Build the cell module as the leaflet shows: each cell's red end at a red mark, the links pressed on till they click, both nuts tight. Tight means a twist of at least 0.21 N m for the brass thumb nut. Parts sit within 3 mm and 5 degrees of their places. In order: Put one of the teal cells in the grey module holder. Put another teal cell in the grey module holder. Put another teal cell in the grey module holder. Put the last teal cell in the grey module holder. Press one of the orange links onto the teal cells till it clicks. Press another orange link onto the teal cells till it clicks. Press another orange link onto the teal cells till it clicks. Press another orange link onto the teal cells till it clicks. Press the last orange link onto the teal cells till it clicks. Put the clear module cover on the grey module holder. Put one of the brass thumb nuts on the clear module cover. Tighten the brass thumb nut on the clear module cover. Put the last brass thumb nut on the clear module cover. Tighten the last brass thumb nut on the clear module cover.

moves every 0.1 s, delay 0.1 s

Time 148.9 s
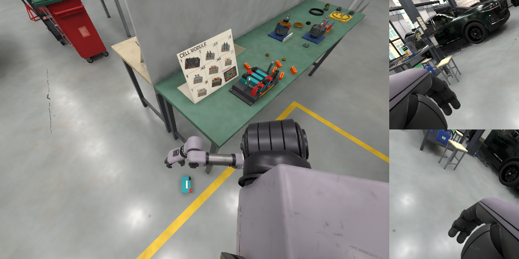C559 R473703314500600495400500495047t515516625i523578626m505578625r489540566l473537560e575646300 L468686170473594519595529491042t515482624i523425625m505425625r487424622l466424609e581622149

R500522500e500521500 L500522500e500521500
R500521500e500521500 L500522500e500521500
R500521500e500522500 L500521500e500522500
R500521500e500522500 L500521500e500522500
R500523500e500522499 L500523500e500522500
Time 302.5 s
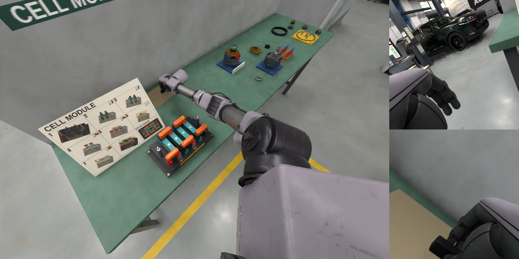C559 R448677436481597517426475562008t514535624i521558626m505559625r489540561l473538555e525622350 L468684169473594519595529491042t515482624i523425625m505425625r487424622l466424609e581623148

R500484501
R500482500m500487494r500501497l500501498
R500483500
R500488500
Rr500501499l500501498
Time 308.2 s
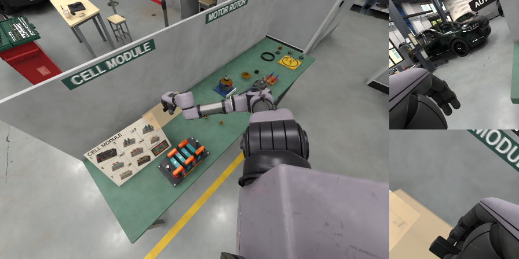C559 R459671389481597516429475566008t515535624i521558626m505559625r488542556l472540551e565614352 L468684170473594519595529491042t515482624i523425625m505425625r487424622l466424609e581623148

R520502450499501499500
R521503449
R522505448499501500500
R521506451
R522512450499501499500
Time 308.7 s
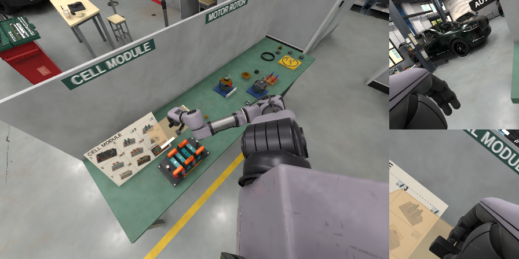C559 R470672362482597515431476568008t515535624i521558626m505558625r488542556l472540551e577619343 L468684169473594519595529491042t515482624i523425625m505425625r487424622l466424609e581623148

R520517452
R518527458499501500500
R515537467
R509543480499500500500
R503544492
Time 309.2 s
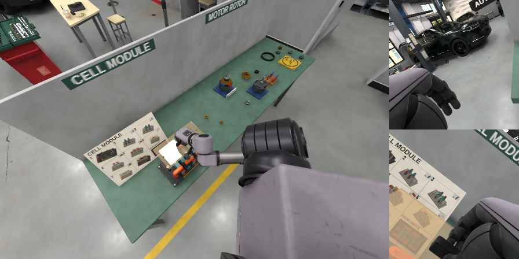C559 R480684339483597515432477570008t515535624i521558626m505558625r488542556l472540551e586640301 L468684169473595519595529491042t515482624i523425625m505425625r487424622l466424609e581623148

R500536499
R500526500
R501515500
hold
hold
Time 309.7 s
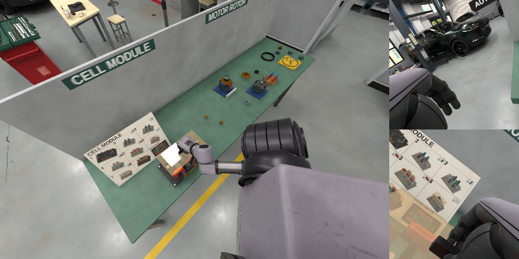C559 R481701336483597514432478569008t515535624i521558626m505558625r488542556l472540551e584644293 L468684169473594519595529491042t515482624i523425625m505425625r487424622l466424609e581623148

hold
R499503500499500498500
R499507500498500497500
R498508500498500498500
R500508500t503527489i499482493m500489495
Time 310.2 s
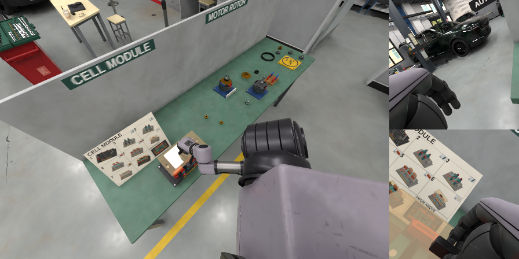C559 R481703336485598513431480570008t515535624i521558626m505558625r488542556l472540551e582644293 L468684169473594519595529491042t515482624i523425625m505425625r487424622l466424609e581623148

R500507500
R500507500
R500507500
R500508500t504526489i499484493m500490495
R500506500t504525489
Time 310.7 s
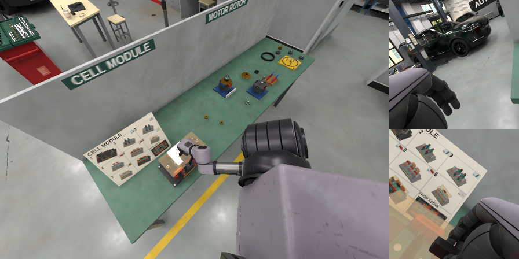C559 R481708336485598512431481570008t514535624i521558626m505558625r488542556l472540551e581645292 L468684170473594519595529491042t515482624i523425625m505425625r487424622l466424609e581623148

R500505501
R500503501t504524490i499485494m500491496
hold
Rt504526489i499484493
hold
Rt503520493i499488495m500493497
Rt501507498i500496499m500497499
Rt500499500i500501500m500501500
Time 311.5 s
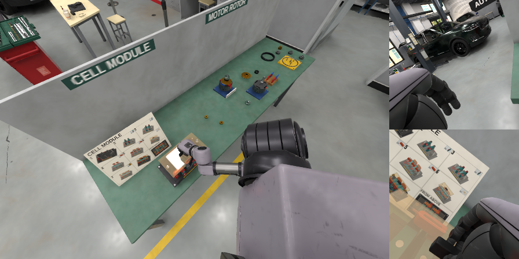C559 R481710336485598512431481570009t515534624i521558625m505558625r488542556l472540551e580646292 L468684170473594519595529491042t515482624i523425625m505425625r487424622l466424609e581623148

hold
R500499500t500499500m500501500
Ri500501500
R500497500t500499500i500501500m500502500
R500491499t500495500i501506500m500505500r500499501l500499501
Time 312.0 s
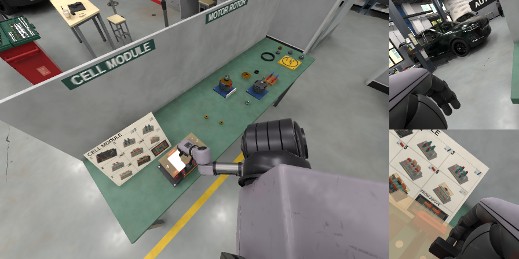C559 R481710336485598512431481570014t514532624i522560626m505560625r488542556l472540551e580646292 L468684170473594519595529491042t515482624i523425625m505425625r487424622l466424609e581623148

R500483500501500500500t500498500i500503500m500502500r500499504l500499503
R501476500503500502500t500497500i500505500m500504500r500499505l500499504
R501474500505500505500t501499500i500501500m500502500r500499506l500499505
R501480499507500507500t501496500i500504499m500506500r500499505l500499504
R501489499508500507500t500493500i501507499m500508500r500499504l500499504
